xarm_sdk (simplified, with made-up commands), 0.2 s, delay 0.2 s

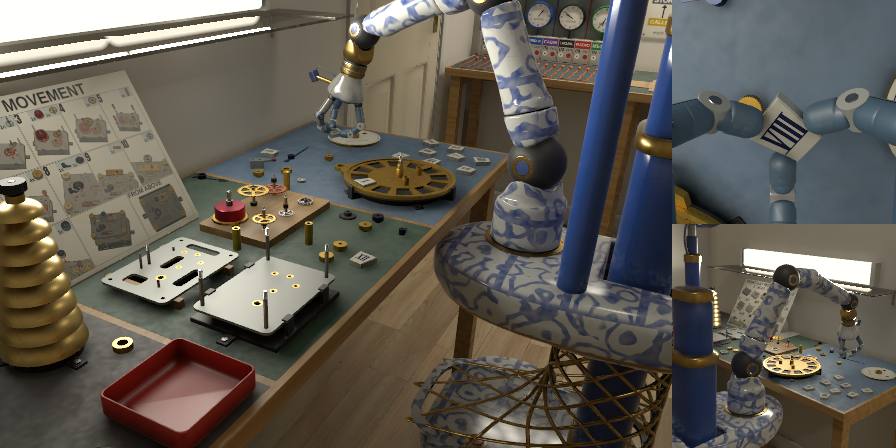R 562 -84 839, 25 10 -96, -37 -91 -19, 29, tips 0 -22 131, 21 10 132, -20 11 132. Base. Camera -149 1212 1269, 43 -80 -41, -88 -48 2
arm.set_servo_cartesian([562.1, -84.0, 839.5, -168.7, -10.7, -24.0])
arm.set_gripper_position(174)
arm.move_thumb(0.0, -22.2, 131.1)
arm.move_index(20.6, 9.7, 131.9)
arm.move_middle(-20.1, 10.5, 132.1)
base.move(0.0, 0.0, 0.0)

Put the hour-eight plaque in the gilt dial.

arm.set_servo_cartesian([477.5, -22.3, 867.4, -172.8, -7.4, -9.5])
arm.set_gripper_position(86)
arm.move_thumb(0.0, -17.6, 128.4)
arm.move_index(8.6, 7.7, 125.9)
arm.move_middle(-8.1, 6.5, 126.1)
base.move(0.0, -0.1, 0.0)
